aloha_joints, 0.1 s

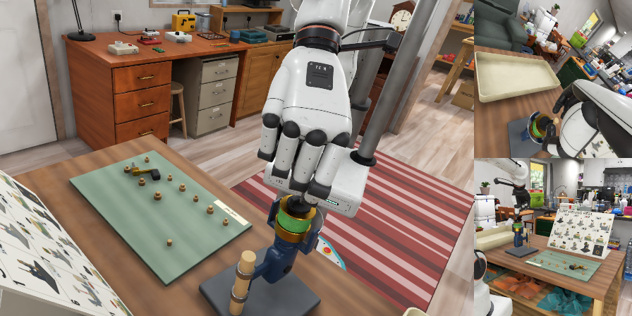R joints 1 -6 104 3 54 -43, 610 55 241, 1 1 -100, 94 34 1, 15, tips 24 41 154, 25 92 157, 9 62 103, -14 57 90, -30 56 81. Torso joints 440. Base. Camera 1015 96 520, -79 -30 -53, -43 89 15
[0.010, -0.104, 1.823, 0.048, 0.943, -0.744, 0.11, 0.024, 0.041, 0.154, 0.025, 0.092, 0.157, 0.009, 0.062, 0.103, -0.014, 0.057, 0.090, -0.030, 0.056, 0.081, 0.440, 0.000, 0.000, 0.000]

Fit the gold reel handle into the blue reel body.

[0.008, -0.104, 1.777, 0.016, 0.999, -0.739, 0.11, 0.024, 0.041, 0.155, 0.025, 0.092, 0.156, 0.009, 0.062, 0.104, -0.014, 0.057, 0.093, -0.030, 0.055, 0.084, 0.440, 0.000, 0.000, 0.000]
